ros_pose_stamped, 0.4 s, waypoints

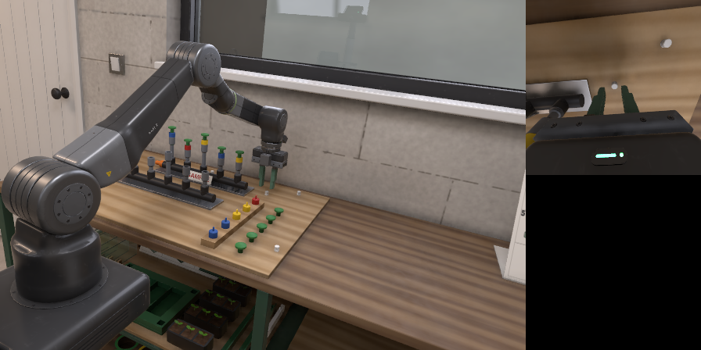R 749 -133 53, 0 0 -100, -1 -100 0, 29. Base. Camera -348 -562 508, 87 36 -34, 41 -91 10
pose: {position: {x: 0.7485, y: -0.1333, z: 0.0533}, orientation: {x: -1.000, y: 0.004, z: 0.001, w: 0.000}}
gripper: {position: 0.0288}
base: {forward: 0.0000, left: 0.0000, turn_left: 0.000}

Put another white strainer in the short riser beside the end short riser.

pose: {position: {x: 0.7489, y: -0.1365, z: 0.0323}, orientation: {x: -1.000, y: 0.004, z: 0.001, w: 0.000}}
